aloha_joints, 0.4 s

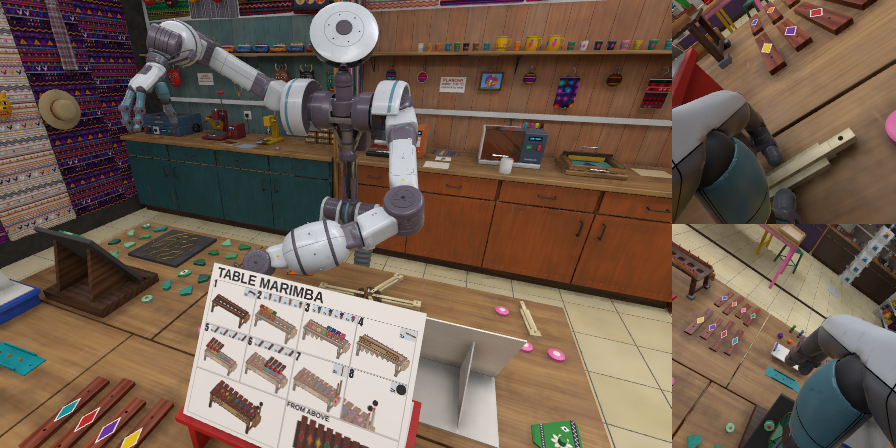R joints 9 117 14 118 98 -57 38, 557 -413 1378, 0 0 -100, 100 0 0, 119, tips 21 -14 152, 30 130 154, 6 130 155. L joints 71 20 -92 78 28 -62 79, 764 -32 799, 1 1 -100, -100 -4 -1, 15, tips 24 -33 134, 26 -82 135, 9 -54 93. Torso joints 560. Base. Camera 1330 492 1536, -84 -34 -43, -37 93 1
[1.242, 0.344, -1.604, 1.360, 0.484, -1.086, 1.380, 0.12, 0.024, -0.033, 0.134, 0.026, -0.082, 0.135, 0.009, -0.054, 0.093, 0.155, 2.035, 0.236, 2.063, 1.710, -0.999, 0.658, 1.00, 0.021, -0.014, 0.152, 0.030, 0.130, 0.154, 0.006, 0.130, 0.155, 0.560, 0.000, 0.000, 0.000]

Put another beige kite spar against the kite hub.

[1.241, 0.343, -1.605, 1.358, 0.488, -1.087, 1.377, 0.00, 0.025, -0.038, 0.131, 0.027, -0.074, 0.133, 0.009, -0.054, 0.089, 0.156, 2.035, 0.237, 2.063, 1.710, -1.000, 0.657, 1.00, 0.021, -0.014, 0.152, 0.030, 0.130, 0.154, 0.006, 0.130, 0.155, 0.559, 0.000, 0.000, 0.000]
